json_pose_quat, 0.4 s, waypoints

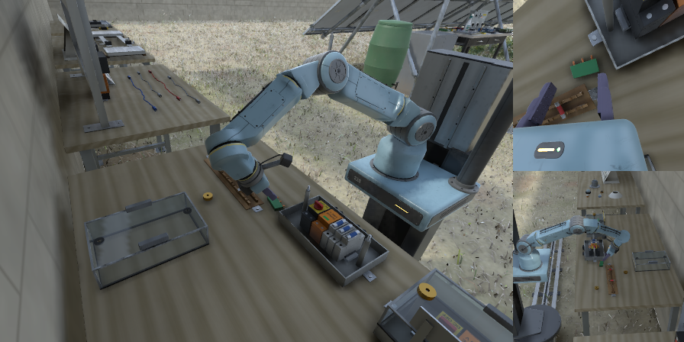R 601 -13 69, -61 13 -78, 27 96 -5, 68. Base. Camera 954 437 524, -46 -69 -56, -85 53 5
{"arm": {"position": [0.601, -0.013, 0.069], "rotation": [0.328, -0.135, -0.935, -0.022], "gripper": 0.068}, "base": [0.000, 0.000, 0.000]}

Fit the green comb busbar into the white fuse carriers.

{"arm": {"position": [0.603, -0.023, 0.055], "rotation": [0.370, -0.095, -0.924, -0.034]}}
